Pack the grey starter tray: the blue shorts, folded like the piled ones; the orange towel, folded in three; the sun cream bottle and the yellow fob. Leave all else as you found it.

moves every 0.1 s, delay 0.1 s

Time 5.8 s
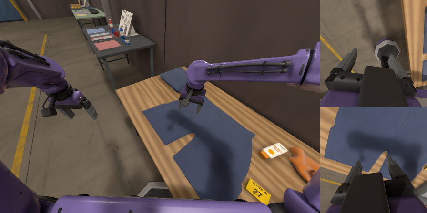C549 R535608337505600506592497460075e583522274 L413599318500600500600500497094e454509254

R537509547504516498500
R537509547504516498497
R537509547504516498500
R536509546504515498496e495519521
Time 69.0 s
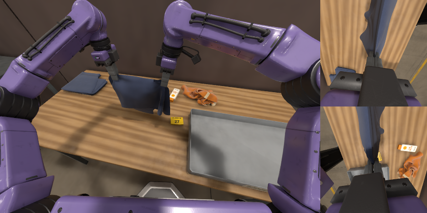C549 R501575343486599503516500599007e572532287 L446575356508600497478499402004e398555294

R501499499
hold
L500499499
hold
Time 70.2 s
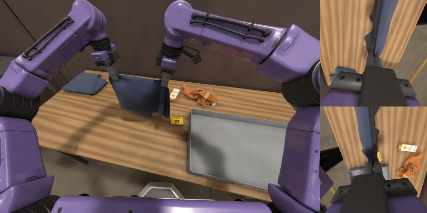C549 R502575343486599503516500599007e573532287 L446575356508600497478499402004e398554294

hold
hold
hold
hold
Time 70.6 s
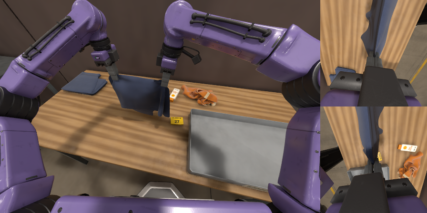C549 R502575343486599503516500599007e573532287 L446575356508600497478499402004e398554294

hold
hold
hold
hold
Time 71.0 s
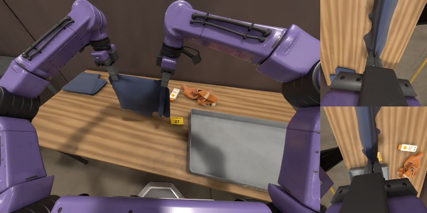C549 R502575343486599503516500599007e573532287 L446575356508600497478499402004e398554294

hold
hold
hold
hold
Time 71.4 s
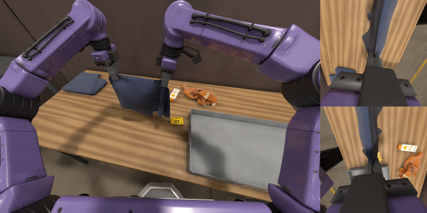C549 R502575343486599503516500599007e573532287 L446575356508600497478499402004e398554294

hold
hold
hold
hold
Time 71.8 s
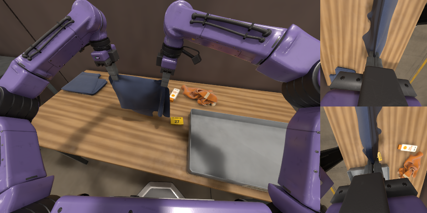C549 R502575343486599503516500599007e573532287 L446575356508600497478499402004e398554294

hold
hold
hold
hold
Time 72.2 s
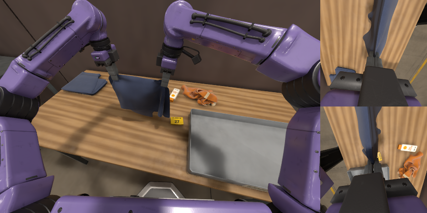C549 R502575343486599503516500599007e573532287 L446575356508600497478499402004e398554294

hold
hold
hold
hold
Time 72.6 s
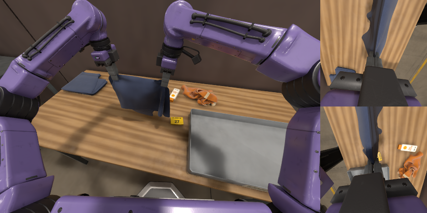C549 R502575343486599503516500599007e573532287 L446575356508600497478499402004e398554294

hold
hold
hold
hold
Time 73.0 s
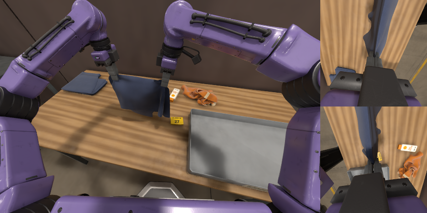C549 R502575343486599503516500599007e573532287 L446575356508600497478499402004e398554294

R505497504501498500500 L505498500502498500500
R510496509503496500500 L510496500503495500500
R517493515505493500500 L518493500505492500500
R523491520506491500500 L524491500506490501500
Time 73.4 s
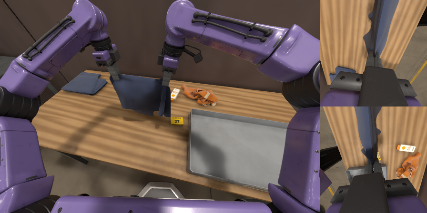C549 R504574345486599504513498599007e574532287 L448575356508600500481501402004e398554294

R526489523507489501500 L528489500507489501500
R527489525508488501500 L529489500508488501500
R527490525508488501500 L528489501508488500500
R527489525509488500500 L528489501508488500500e512493503
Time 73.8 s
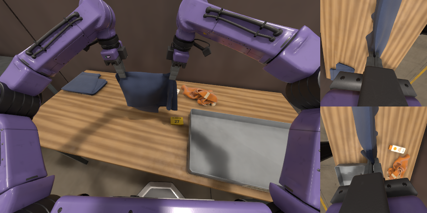C549 R512571352484598510501490600007e577533288 L456572356507599508494509401004e400552294

R526489524508488500500 L528489500508488500500e514493504
R526489524508488500500 L529489500508488501500
R527489525508488500500 L529489500508488501500
R527489525508488501500 L529489500508488501500
